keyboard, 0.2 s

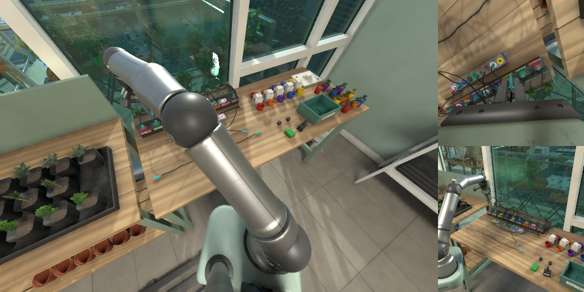R -298 443 488, 0 99 16, -100 0 -3, 13. Base. Head 11 56. Camera 664, 0 83 56, 100 0 0

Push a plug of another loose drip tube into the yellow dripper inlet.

> d5 f2 w39 i9 q9 j1 x13
